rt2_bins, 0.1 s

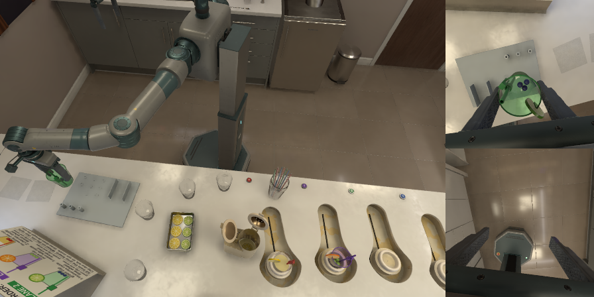R 627 -3 393, -1 0 -100, 0 -100 0, 128. L 374 848 230, -1 0 -100, 100 9 -1, 75. Base. Camera -434 1082 1202, 18 -52 -83, -94 -35 1

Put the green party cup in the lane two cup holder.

0 127 129 128 128 128 128 0 127 129 128 128 128 128 110 117 131 134
